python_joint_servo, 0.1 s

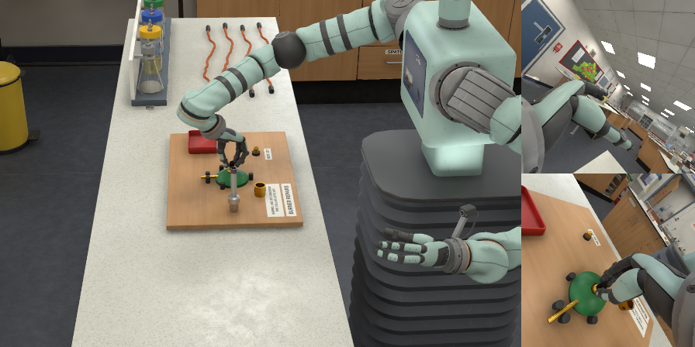R joints 68 27 -71 53 143 -144 -106, 469 -187 69, 0 0 -100, -92 -38 0, 12, tips 13 27 104, 20 51 105, 5 52 105. L joints -54 28 30 129 37 25 77, 234 485 291, 92 -37 11, -32 -90 -30, 81, tips 13 10 103, 18 -89 104, 3 -89 105. Torso joints 324. Base. Camera 556 1698 1145, -7 -86 -51, -100 8 1
right.servo_j([1.184, 0.464, -1.237, 0.923, 2.487, -2.511, -1.850])
right.gripper.move(0.012)
right.move_thumb(0.013, 0.027, 0.104)
right.move_index(0.020, 0.051, 0.105)
right.move_middle(0.005, 0.052, 0.105)
left.servo_j([-0.950, 0.496, 0.519, 2.257, 0.651, 0.444, 1.349])
left.gripper.move(0.081)
left.move_thumb(0.013, 0.010, 0.103)
left.move_index(0.018, -0.089, 0.104)
left.move_middle(0.003, -0.089, 0.105)
torso.move(0.324)
base.move(0.000, 0.000, 0.000)

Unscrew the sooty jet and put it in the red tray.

right.gripper.move(0.014)
right.move_thumb(0.013, 0.026, 0.104)
right.move_index(0.019, 0.053, 0.105)
right.move_middle(0.005, 0.053, 0.105)
